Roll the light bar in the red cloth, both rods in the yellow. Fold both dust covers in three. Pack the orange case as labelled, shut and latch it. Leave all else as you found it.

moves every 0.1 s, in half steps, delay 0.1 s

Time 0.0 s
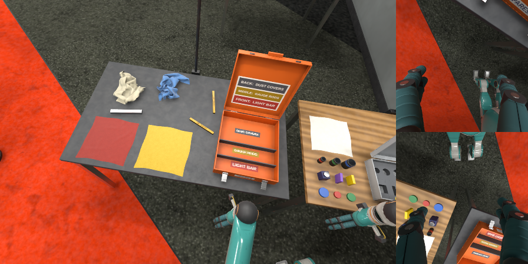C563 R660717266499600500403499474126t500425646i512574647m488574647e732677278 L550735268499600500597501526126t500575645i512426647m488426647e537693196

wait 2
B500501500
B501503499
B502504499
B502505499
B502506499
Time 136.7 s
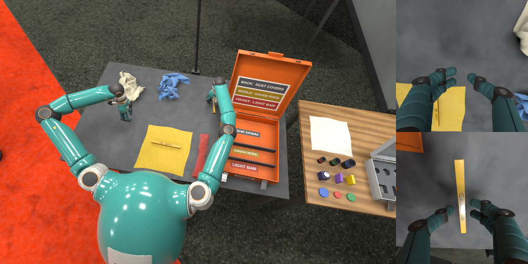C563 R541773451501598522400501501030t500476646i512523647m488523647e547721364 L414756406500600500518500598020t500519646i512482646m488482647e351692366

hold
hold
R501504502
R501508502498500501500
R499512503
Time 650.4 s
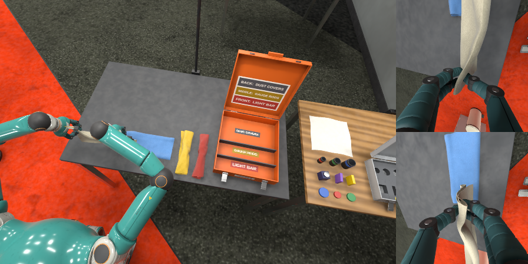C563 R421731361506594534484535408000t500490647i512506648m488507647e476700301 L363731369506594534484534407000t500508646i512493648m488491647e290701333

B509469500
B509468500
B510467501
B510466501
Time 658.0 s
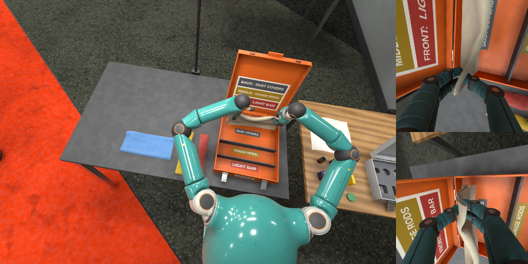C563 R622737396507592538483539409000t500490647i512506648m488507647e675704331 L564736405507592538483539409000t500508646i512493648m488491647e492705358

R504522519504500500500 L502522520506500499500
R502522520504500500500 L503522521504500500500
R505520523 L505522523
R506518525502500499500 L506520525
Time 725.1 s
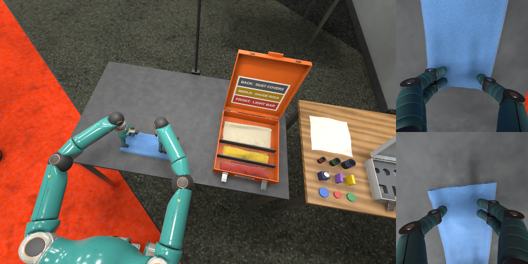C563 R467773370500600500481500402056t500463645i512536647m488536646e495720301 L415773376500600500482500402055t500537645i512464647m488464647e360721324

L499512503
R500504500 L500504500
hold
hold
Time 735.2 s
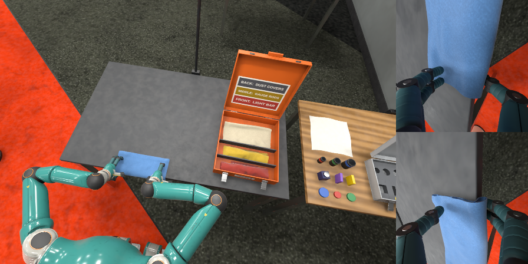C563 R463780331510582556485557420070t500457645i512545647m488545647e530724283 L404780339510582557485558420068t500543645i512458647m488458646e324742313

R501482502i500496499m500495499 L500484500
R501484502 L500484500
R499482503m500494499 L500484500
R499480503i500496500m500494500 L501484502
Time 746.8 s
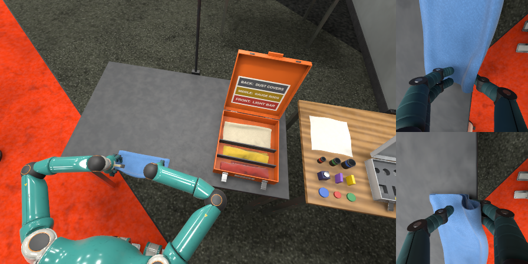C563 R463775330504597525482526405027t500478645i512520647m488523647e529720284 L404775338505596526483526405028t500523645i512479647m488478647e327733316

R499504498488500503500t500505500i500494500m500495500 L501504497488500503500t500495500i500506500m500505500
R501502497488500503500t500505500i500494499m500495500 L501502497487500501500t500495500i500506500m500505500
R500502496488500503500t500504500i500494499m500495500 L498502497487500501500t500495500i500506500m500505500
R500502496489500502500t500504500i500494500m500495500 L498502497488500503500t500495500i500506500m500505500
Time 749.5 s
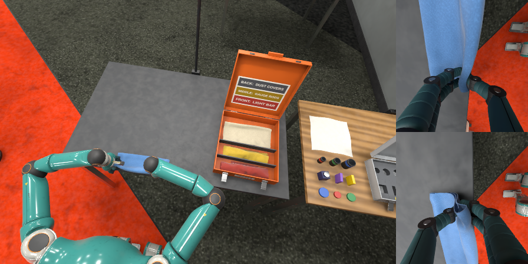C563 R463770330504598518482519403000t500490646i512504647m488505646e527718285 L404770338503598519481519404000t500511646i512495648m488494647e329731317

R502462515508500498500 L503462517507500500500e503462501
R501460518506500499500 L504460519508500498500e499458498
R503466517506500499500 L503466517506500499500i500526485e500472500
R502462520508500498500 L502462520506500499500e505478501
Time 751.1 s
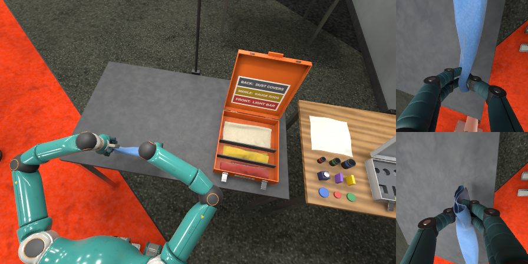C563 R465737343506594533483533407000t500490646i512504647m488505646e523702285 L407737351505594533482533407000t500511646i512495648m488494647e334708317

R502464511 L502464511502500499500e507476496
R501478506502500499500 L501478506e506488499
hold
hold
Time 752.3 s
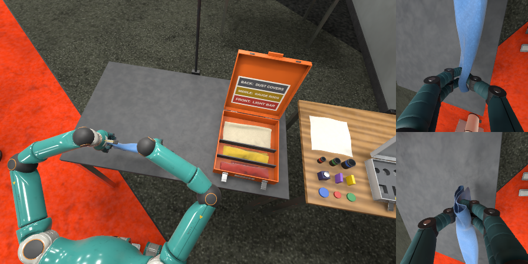C563 R465731345507594534483534408000t500490646i512504647m488505646e521699285 L407731353506594533482534408000t500511646i512495648m488494647e336704316

hold
hold
hold
hold
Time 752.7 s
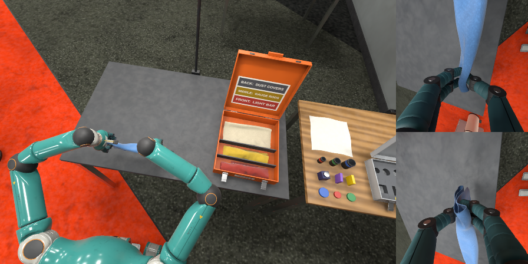C563 R465731345507594534483534408000t500490646i512504647m488505646e521699285 L407731353506594533482534408000t500511646i512495648m488494647e336704316

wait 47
B501498500
B502495500
B504492500
B505490500
B506488500
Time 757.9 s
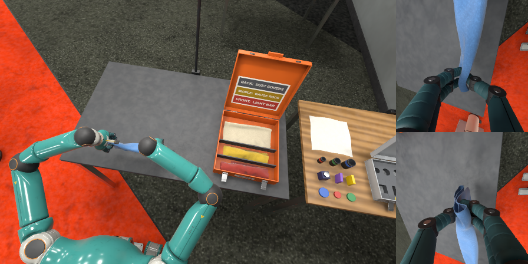C563 R468731345507594534483535408000t500490646i512504647m488505646e524699286 L409731353506594533482534408000t500511646i512495648m488494647e339704317

B507485500
B508483500
B509481500
B510479499
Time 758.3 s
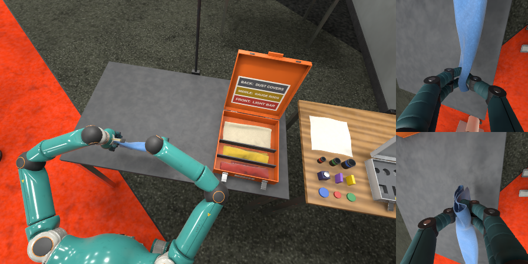C563 R474731347507594534483535408000t500490646i512504647m488505646e529699288 L415731355506594533483534408000t500511646i512495648m488494647e344704319

B511477499
B512475500
B513473500
B513471500
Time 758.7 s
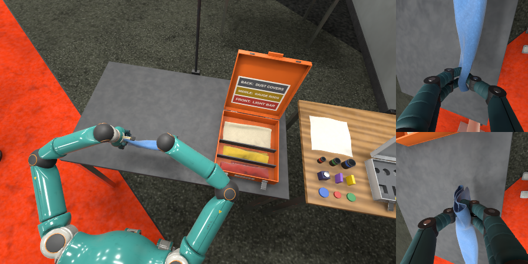C563 R486731350507594534483535408000t500490646i512504647m488505646e543699291 L428731358506594533482534408000t500511646i512495648m488494647e358704322

B514470499
B515468499
B516467500
B517465500
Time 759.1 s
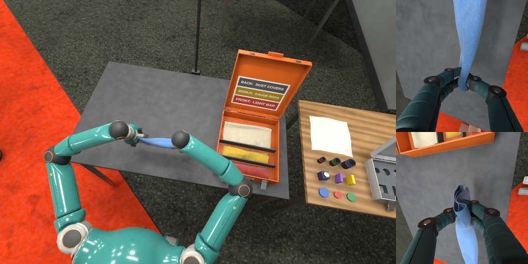C563 R498731353507594534483535408000t500490646i512504647m488505646e554699293 L440731361506594533482534408000t500511646i512495648m488494647e369704325

B517464500
B518463499
B518462499
B519461500
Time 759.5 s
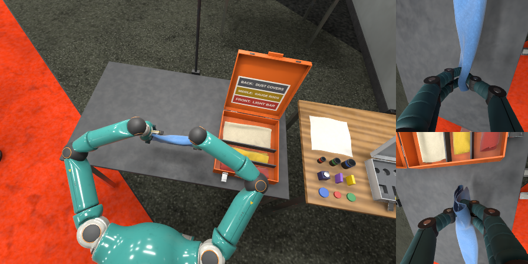C563 R515731358507594534483535408000t500490646i512504647m488505646e570699298 L457731366506594533482534408000t500511646i512495648m488494647e385704330

B519460500
B519460500
B519459499
B519459499
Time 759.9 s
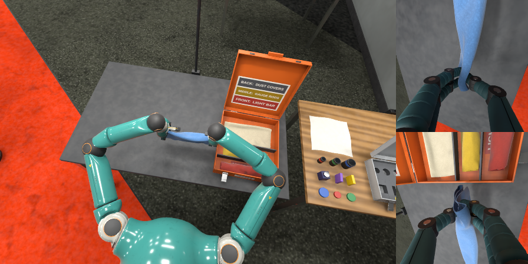C563 R534731362507594534482534408000t500490646i512504647m488505646e588699302 L475731370506594533482534408000t500511646i512495648m488494647e404704335

B519459499
B519459500
B520459500
B520460500
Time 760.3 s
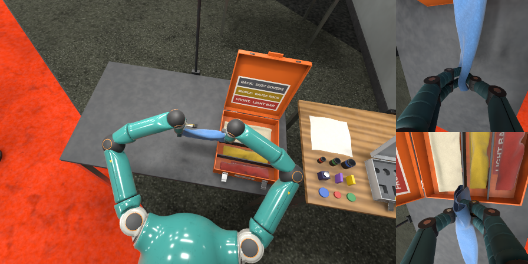C563 R553731367507594534482534408000t500490646i512504647m488505646e608699307 L494731375506594533482534408000t500511646i512495648m488494647e423704339

B519461499
B518461499
B518461500
B518462500
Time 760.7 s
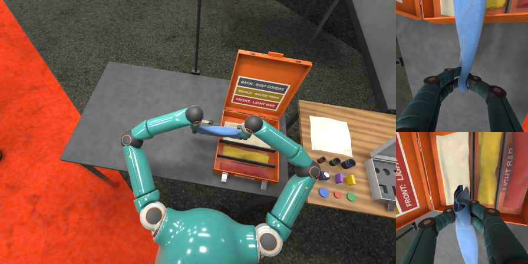C563 R571731372507594534482534408000t500490646i512504647m488505646e626699312 L513731380506594533482534408000t500511646i512495648m488494647e441704344

B517464499
B517465499
B516466500
B516467500
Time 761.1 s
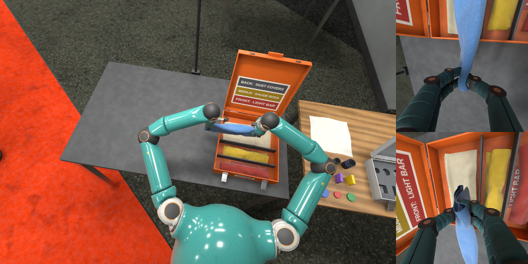C563 R590731376507594534482535408000t500490646i512504647m488505646e647699317 L532731385506594533482534408000t500511646i512495648m488494647e462704350

B515469500
B514471500
B513473500
B512474499
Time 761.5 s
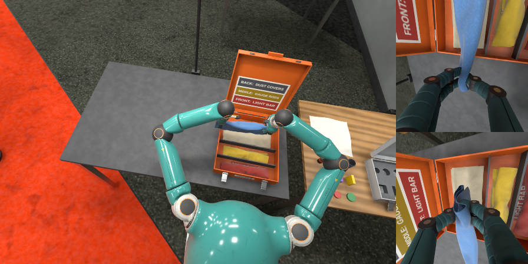C563 R605731380507594534482534408000t500490646i512504647m488505646e661699320 L546731389506594533482534408000t500511646i512495648m488494647e476704353

B511476499
B510478500
B509480500
B508483500
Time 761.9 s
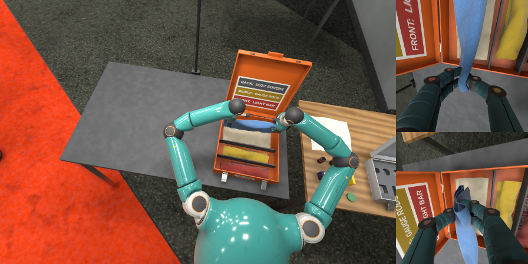C563 R615731382507594534482534408000t500490646i512504647m488505646e669699322 L556731391506594533481534408000t500511646i512495648m488494647e484704355

B507485500
B507487500
B505489500
B504492500
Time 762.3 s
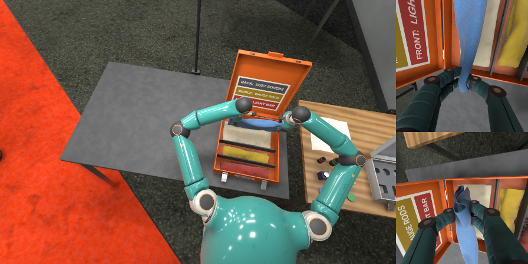C563 R622731384507594534482534408000t500490646i512504647m488505646e676699324 L563731393506594533481534408000t500511646i512495648m488494647e491704357

B503495500
B502497500
hold
hold
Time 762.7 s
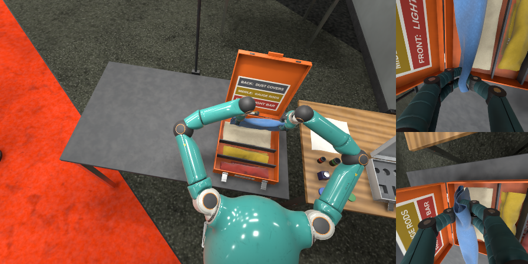C563 R624731385507594534482534408000t500490646i512504647m488505646e679699325 L566731394506594533481534408000t500511646i512495648m488494647e494704358

hold
hold
hold
hold
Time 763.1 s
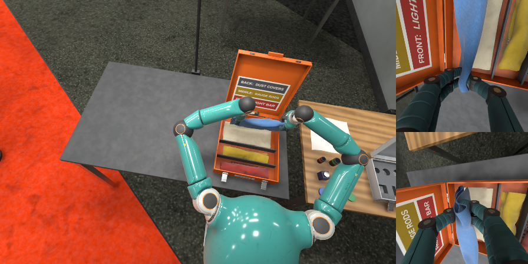C563 R624731385507594534482534408000t500490646i512504647m488505646e679699325 L566731393506594533481534408000t500511646i512495648m488494647e494704358

hold
hold
hold
hold
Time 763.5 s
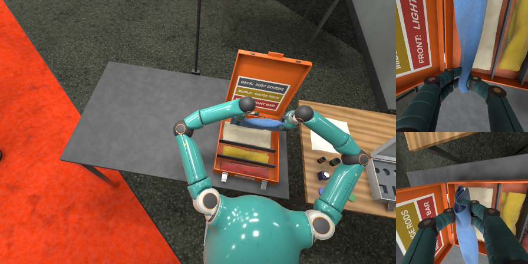C563 R624731385507594534482534408000t500490646i512504647m488505646e679699325 L566731393506594533481534408000t500511646i512495648m488494647e494704358

hold
hold
hold
hold
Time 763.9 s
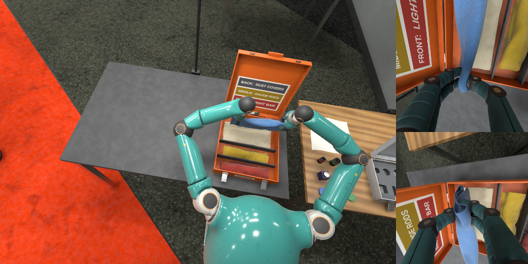C563 R624731385507594534482534408000t500490646i512504647m488505646e679699325 L566731393506594533481534408000t500511646i512495648m488494647e494704358

R497504511 L497504511502500499500
R495510522503500501500 L495510522
R493512527 L492512528503498501500
R495512526504498500500 L494512529504498500500
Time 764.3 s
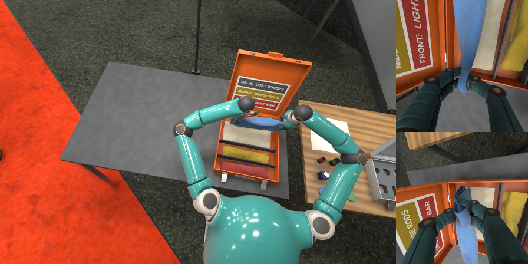C563 R624732387507594534482535408000t500491646i512504647m488505646e678700326 L566732396507594534482534408000t500511646i512495648m488494647e494704358

R494512525 L495512526
R493514523 L494512525503500498500
R496514524504500500500 L496514524504500500500
R497518523 L497518523504500500500
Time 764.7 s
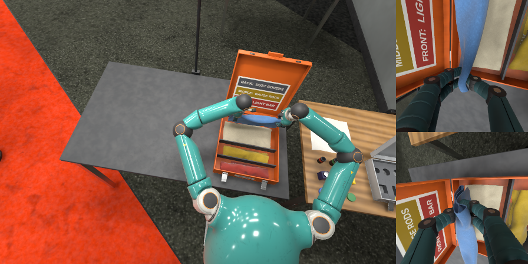C563 R623734393507593536483537409000t500491646i512504647m488505646e676702328 L564734402507593536483537409000t500511646i512495648m488494647e493706358

R498520520504500500500 L500520519504500500500
R500520519 L498520520503500498500
R500520519504500500500 L498520520503500498500
R500520519 L501520521504500500500
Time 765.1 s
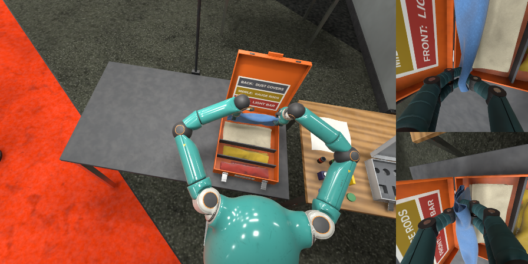C563 R622739398507592539483540410000t500490646i512504647m488505646e674705330 L564739407508592539483540410000t500511646i512495648m488494647e492709359

R500518519 L502520520
R503518521 L503518521
R505518523 L503516524
R506516525 L504516526
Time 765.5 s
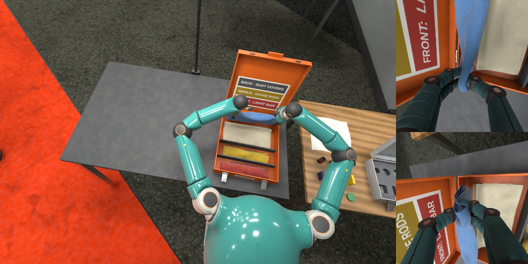C563 R622743402508591540483540410000t500490646i512504647m488505646e673707331 L564743411508591540483541410000t500511646i512495648m488494647e494711360

R504514526 L504516526
R504514526 L506514525
R503508517 L502508515
hold
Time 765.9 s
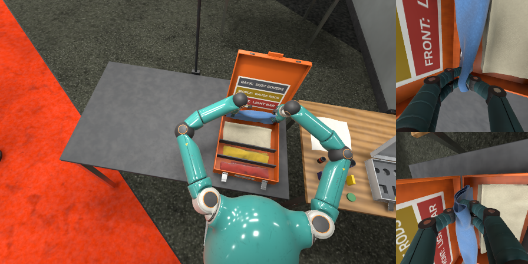C563 R623746407508591540483540410000t500490646i512504647m488505646e671708333 L565746416508591540483541410000t500511646i512495648m488494647e496713361

L500500500
hold
hold
hold
hold
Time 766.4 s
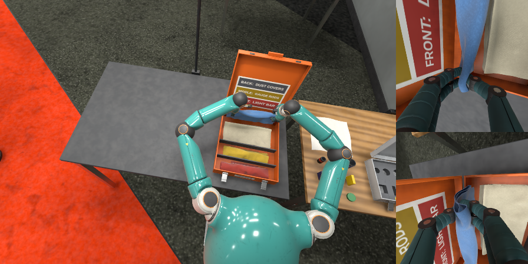C563 R623746408508591540483541410000t500490646i512504647m488505646e671709333 L565746417508591540483541410000t500511646i512495648m488494647e496713361

R499510498 L499510498
R499522494 L500520496
R498526492 L499526494
R499522491 L499522491497500499500
R499520487498500501500e508504498 L496520486496500500500
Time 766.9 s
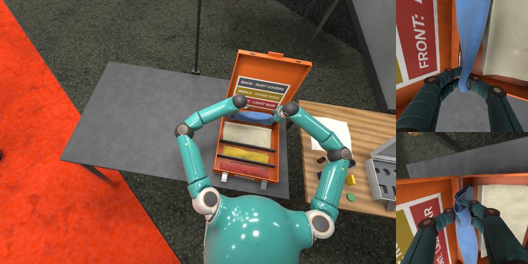C563 R623750407508591540483541410000t500490646i512504647m488505646e672710333 L565750416508591540483541410000t500511646i512495648m488494647e495714361

R498520485494500501500e505500497 L497518483494500501500
R496516481494500501500 L496516481494500501500
R495516480492500502500 L495516480492500502500
R496512481492500502500 L496512481491500501500
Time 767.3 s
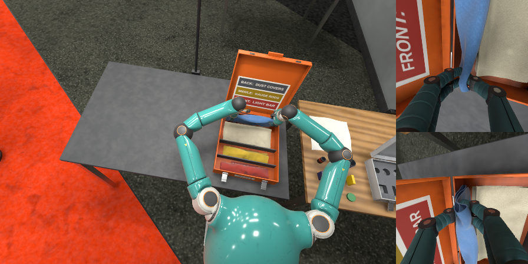C563 R623754404507593537483538409000t500490646i512504647m488505646e674711332 L565754413507593537483537409000t500511646i512495648m488494647e494716361

R498514480489500502500 L498516480489500502500
R496514481489500502500 L498516480489500502500
R497514483489500502500 L499514482489500502500
R496516481488500503500 L497514483489500502500
